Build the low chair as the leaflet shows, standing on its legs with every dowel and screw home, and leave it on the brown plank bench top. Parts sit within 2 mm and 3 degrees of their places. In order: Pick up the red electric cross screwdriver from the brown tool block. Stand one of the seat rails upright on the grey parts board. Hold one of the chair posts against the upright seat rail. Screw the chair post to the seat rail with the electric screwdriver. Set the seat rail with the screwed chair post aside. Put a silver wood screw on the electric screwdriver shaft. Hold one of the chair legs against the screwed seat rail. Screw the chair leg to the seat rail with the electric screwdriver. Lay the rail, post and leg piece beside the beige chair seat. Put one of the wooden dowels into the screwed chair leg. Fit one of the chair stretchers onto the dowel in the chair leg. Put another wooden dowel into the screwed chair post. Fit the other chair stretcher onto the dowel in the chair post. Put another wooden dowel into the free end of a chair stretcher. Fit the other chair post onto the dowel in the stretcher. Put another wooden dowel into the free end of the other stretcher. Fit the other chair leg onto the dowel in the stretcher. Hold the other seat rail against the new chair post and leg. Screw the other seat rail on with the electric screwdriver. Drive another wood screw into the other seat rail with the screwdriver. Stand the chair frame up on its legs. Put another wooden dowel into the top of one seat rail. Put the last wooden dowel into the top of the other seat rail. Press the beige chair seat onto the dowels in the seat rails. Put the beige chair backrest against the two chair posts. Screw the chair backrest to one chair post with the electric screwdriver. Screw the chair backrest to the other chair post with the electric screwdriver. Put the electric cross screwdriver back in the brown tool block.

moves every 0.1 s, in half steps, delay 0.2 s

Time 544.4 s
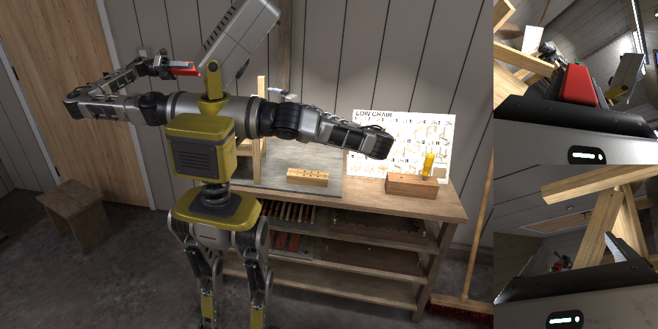C532 R518623568429500570500600500105e595623468 L443583561597499476482429431042e348598517

hold
B500500497
B500500489
B500500479
B500500468
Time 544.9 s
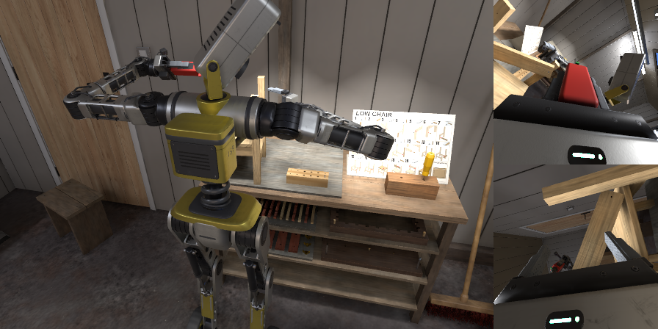C532 R519623568430500571500600500105e595623467 L444583561597499475481429432042e349598518

R503500500 L503498500500502500500 B500500457
B500500448
B500500440
R501500498 B500500434
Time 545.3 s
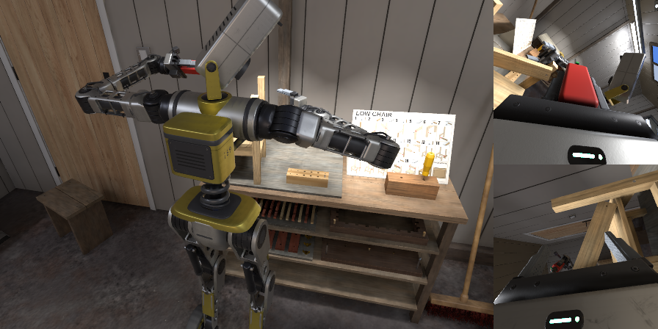C532 R531623560439500580500600500105e594623451 L456583564593499462473429435042e356598534

B500500429
B500500425
B500500423
L501500498 B500500423
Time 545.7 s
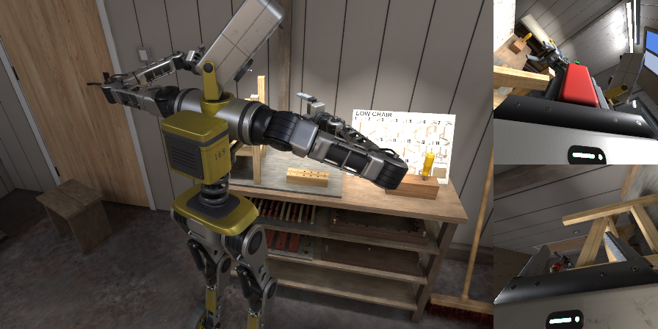C532 R550623545458500591500600500105e587623424 L477583564582499443459429442042e373598556

B500500425
B500500428
B500500433
B500500439
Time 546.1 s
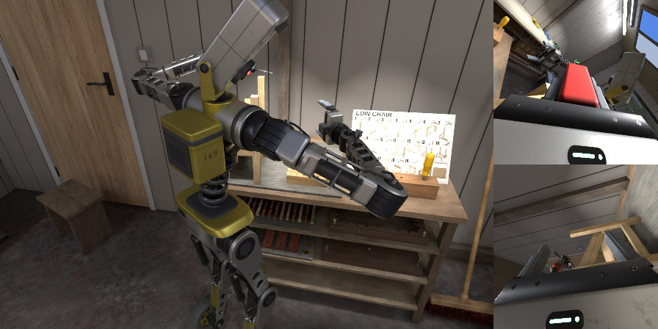C532 R566623524480500598500600500105e574623398 L499583559567499425447429453042e396598576

B500500447
L499498502 B500500456
R499500502 B500500466
B500500477
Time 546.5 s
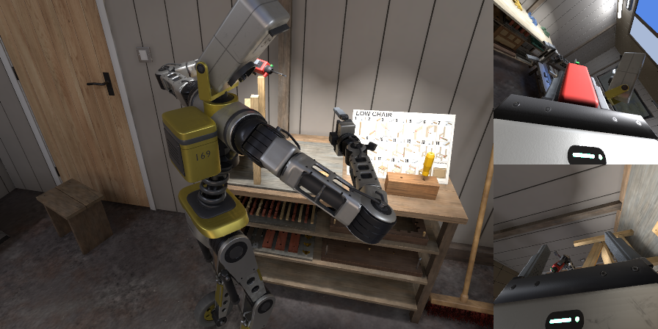C532 R574623507497500600500600500105e561623381 L514583553553499415440429463042e415598587

L497498500 B500500488
R499500502 L497498500500498500500
hold
hold
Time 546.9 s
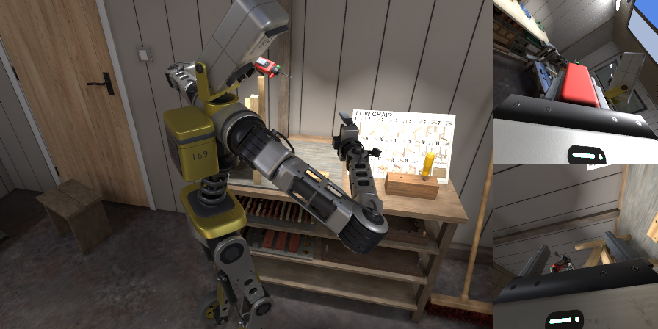C532 R575623502501500600500600500105e557623377 L518583551550499413438429465042e420598589

hold
L511510496503500500500
L523526491507502501500
L541548484519508502500
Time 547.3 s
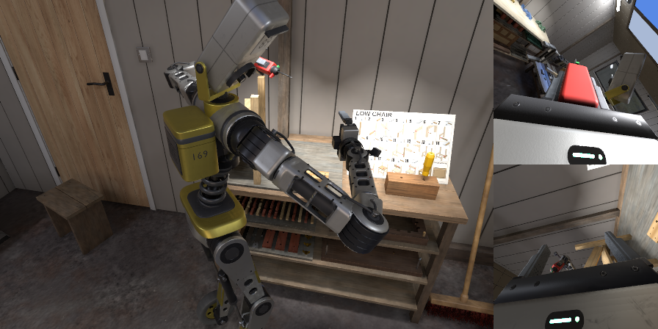C532 R575623502501500600500600500105e557623377 L518584551550500414438430464042e421598589

L555568480535514505500
L565582478548518508500
L567590477556520507500
L569592479563522508500
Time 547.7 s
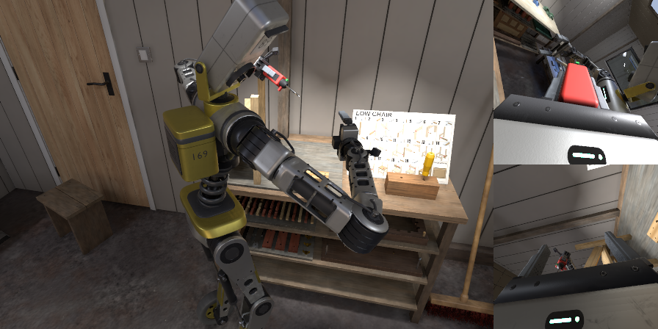C532 R575623502501500600500600500105e557623377 L530598547541524412437438454042e436594595

L569592482565524509500e619456506
L569590484565524509500
L568588486568524509500
L567586487568524509500
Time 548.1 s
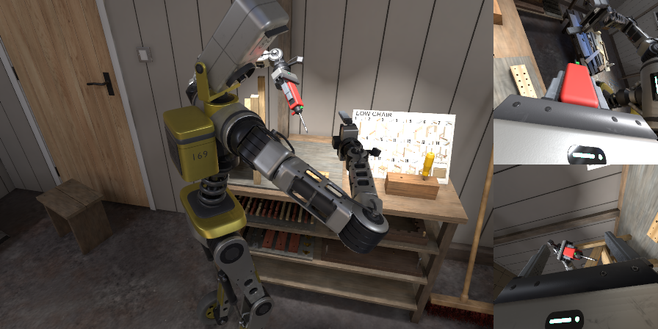C532 R575623502501500600500600500105e557623377 L545619542523566428430459441042e462586596

L569586489566524507500
L570584490563524508500
L572580491562522506500
L567574490553518505500e612488416
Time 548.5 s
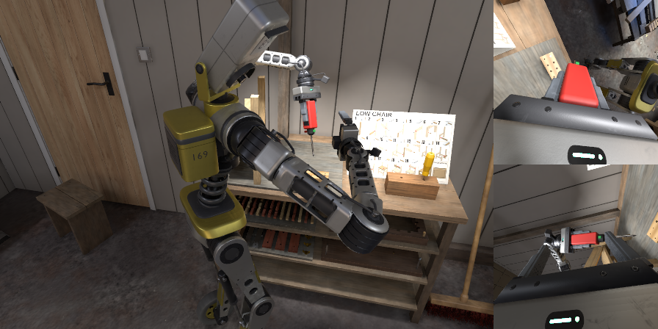C532 R575623502501500600500600500105e557623377 L562641539505596472419487443042e491578586

L560564490540516504500e591498420
L546548491524510502500e562512442
L531530494513504500500
L514512499
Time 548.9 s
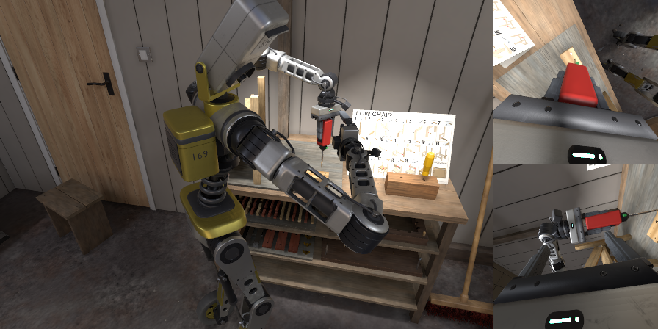C532 R575624502501500600500600500105e557623377 L573653537501600497414499449042e511578570

L503502500
hold
hold
hold
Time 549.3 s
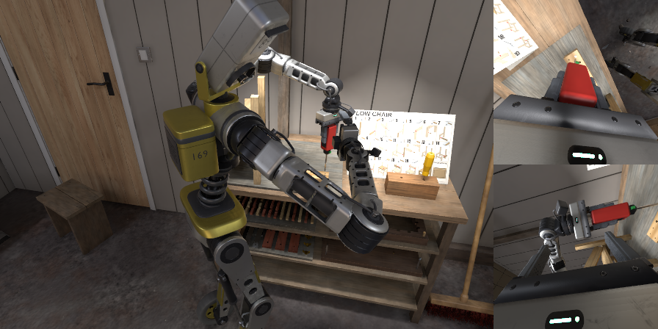C532 R575623502501500600500600500105e557623377 L575655537501600499414500450042e513580568

L501504498
L503512497
L503518497502500501500
L503520497
L501516498
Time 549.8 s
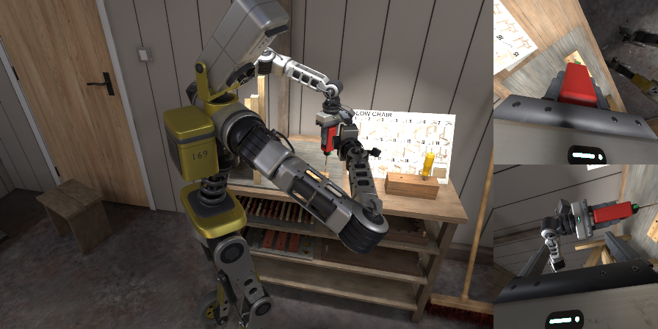C532 R575623502501500600500600500105e557623377 L576658536500600499414500449042e513581567

L500512500
L500510500
L498512499
L500516500
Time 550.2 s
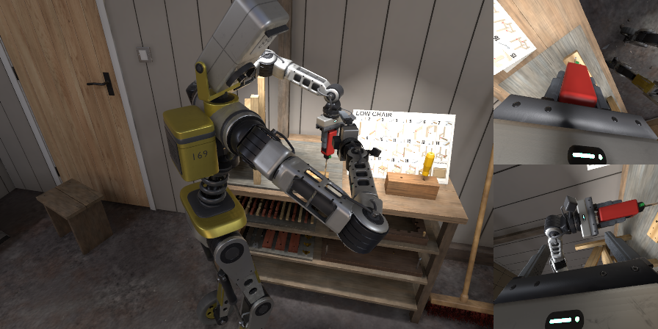C532 R575623502501500600500600500105e557623377 L576660536500600499414500449042e514583567

L499518502
L499520502
hold
hold
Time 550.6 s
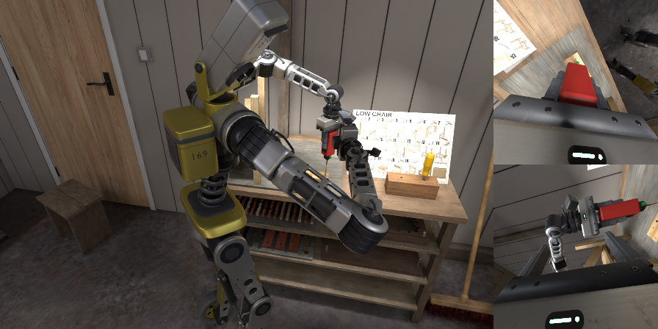C532 R575623502501500600500600500105e557623377 L576661536501600499414500449042e515583566

hold
hold
hold
hold
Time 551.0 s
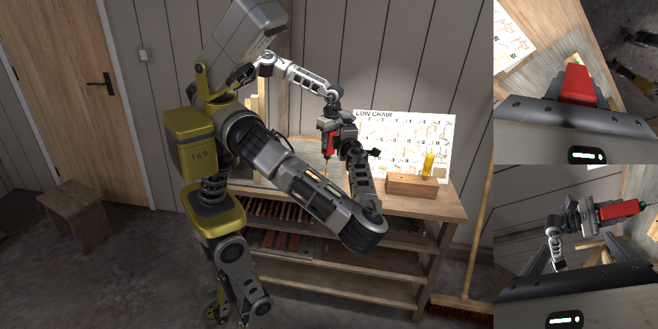C532 R575623502501500600500600500105e557623377 L576661536501600499414500449042e515583566

L497506500
L497498500
L499490502
L499482502
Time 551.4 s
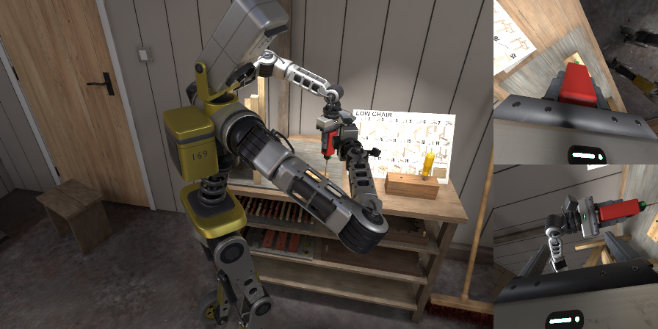C532 R575624502501500600500600500105e557623377 L576661536500600499414500449042e514583567

L500470500
L500462500
L500450500
L498444499
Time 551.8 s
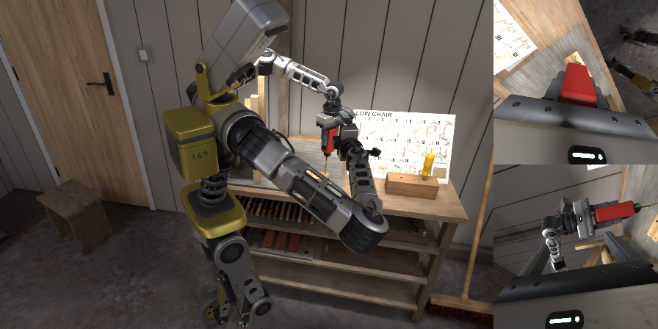C532 R575623502501500600500600500105e557623377 L576654536500600499414500449042e513580567

L500448500
L500462500
L500478500
hold
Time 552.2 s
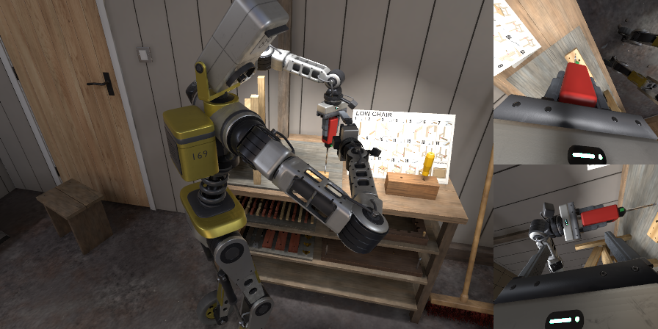C532 R575623502501500600500600500105e557623377 L576645536500600499414500449042e512576567

hold
hold
L498488509497498500500
L494474521493496499500
L488454534483492496500
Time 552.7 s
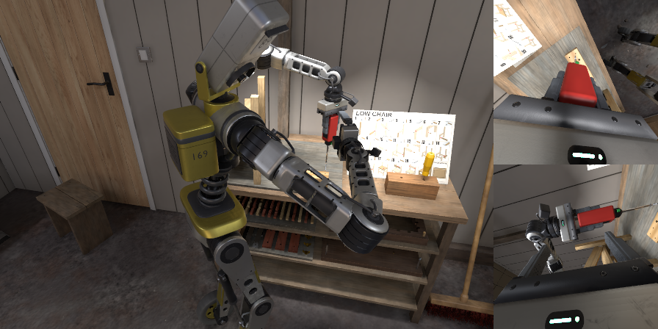C532 R575623502501500600500600500105e557623377 L576644536500600499414500449042e511575568

L483440540468486495500
L481426549452480492500
L480420553442476489500e423516566
L481416555436474489500e423520556
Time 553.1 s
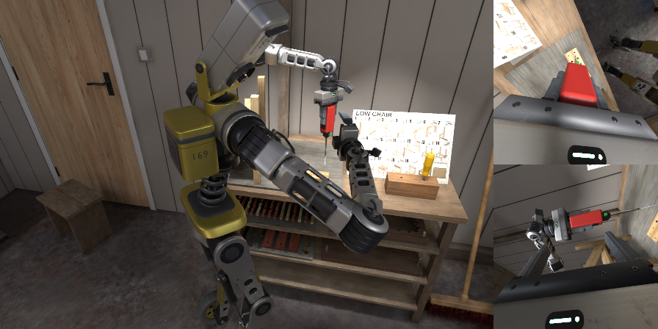C532 R575623502501500600500600500105e557623377 L573633544504598481418492443042e500575579

L481412555433472487500
L483410556433472487500
L483410559432472488500
L483408559432472488500
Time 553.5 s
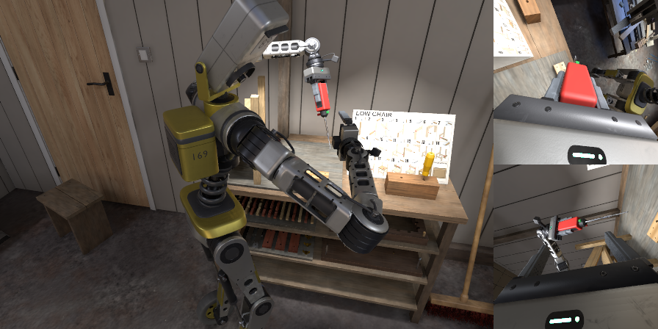C532 R575623502501500600500600500105e557623377 L569614556521576439429469437042e484581590

L484408561433472487500
L482406563435472488500
L482408563439474489500
L484414561448480491500
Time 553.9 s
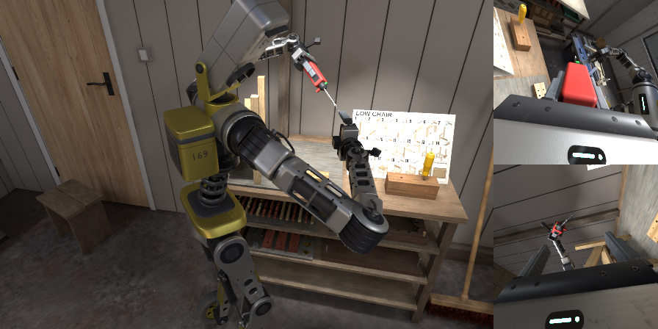C532 R575623502501500600500600500105e557623377 L565594570543535417438444445042e473589595

L486426555459484493500e479500504
L488446540475490495500e490494502
L491464526490496497500
L496482512
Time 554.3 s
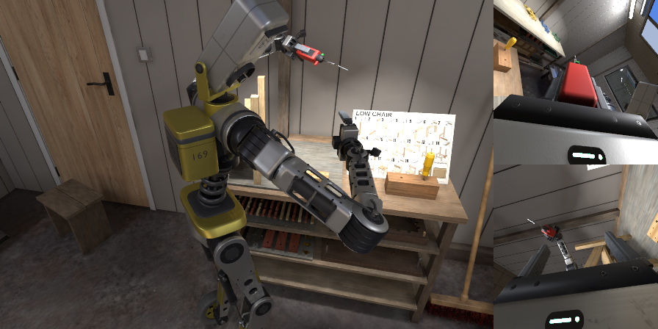C532 R575623502501500600500600500105e557623377 L562577583556502417442430459042e468590596

hold
hold
hold
B500500501
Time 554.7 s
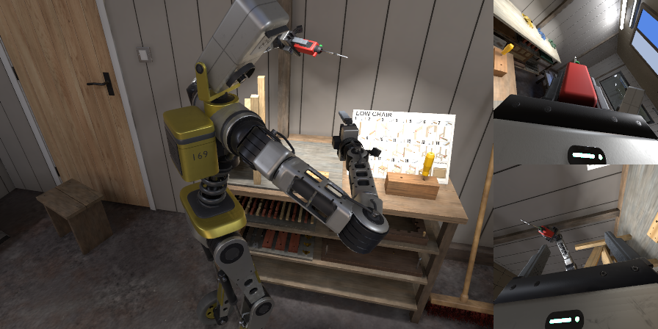C532 R575623502501500600500600500105e557623377 L561574585557500418441430460042e468590596

B500500506
B500500515
L500500500498500499500 B500500526
R499500502 L499498502 B500500537
L496498502 B500500547
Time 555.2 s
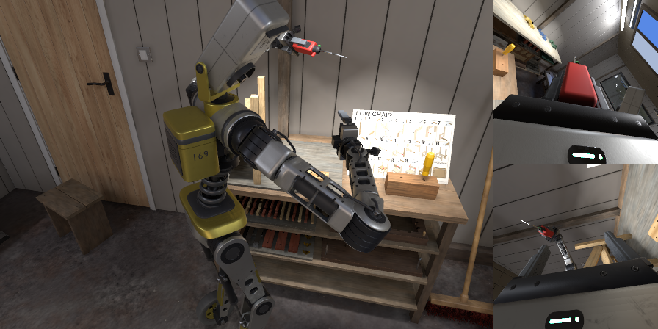C532 R574623506498500600500600500105e561623381 L557574588559500419443430458042e463590596

B500500555
L497498500 B500500562
R499500502 B500500568
B500500573
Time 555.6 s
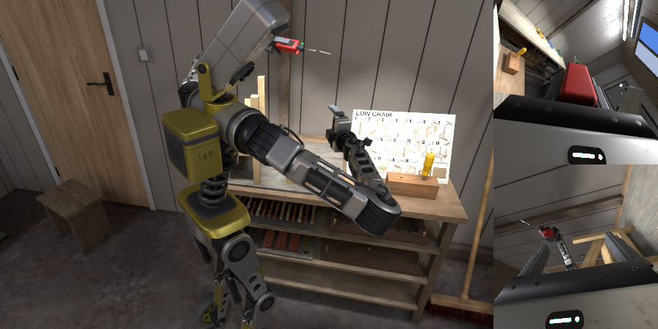C532 R567624521483500599500600500105e574623398 L537574600571499429449430450042e441590593

B500500576
R498498499 B500500577
L498498499 B500500576
B500500575
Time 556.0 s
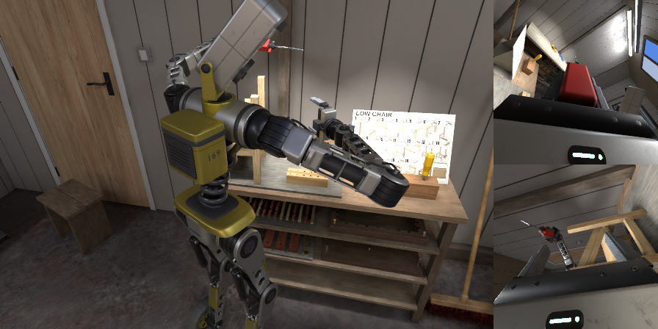C532 R552624542461500592500600500105e587623424 L505574613585499447462430440042e413590583

B500500571
B500500566
B500500560
L503498500 B500500552
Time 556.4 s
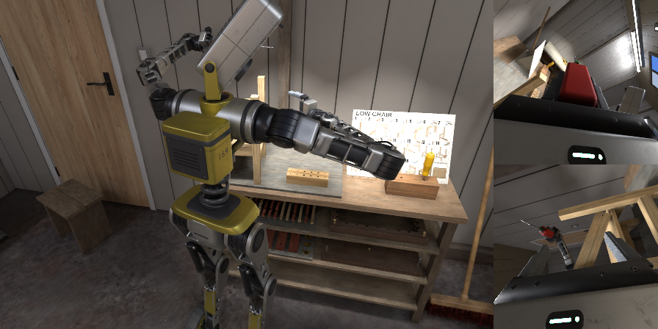C532 R533623559441500581500600500105e594623451 L472574617595499468477430433042e389590568

R501500498 B500500543
B500500533
B500500523
R503500500 L503498500 B500500512
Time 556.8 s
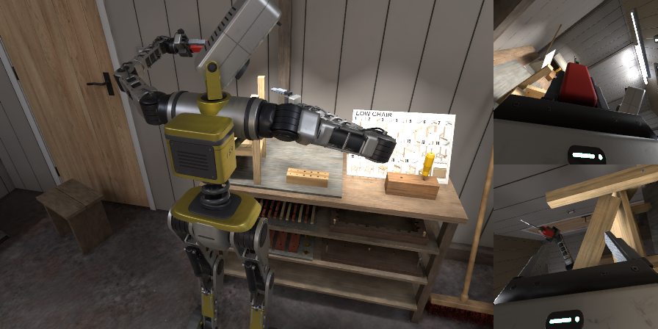C532 R518623568430500571500600500105e595623469 L449574616598499482487430430042e376590557

R504500498
hold
L503498500
hold
